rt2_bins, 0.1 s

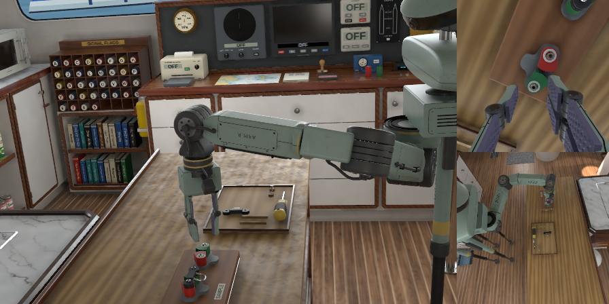R 727 192 100, 0 0 -100, 94 34 0, 37. Base. Camera 584 1419 685, 6 -95 -31, -100 -4 -7

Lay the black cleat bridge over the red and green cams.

0 124 107 126 128 128 120 176 128 128 128
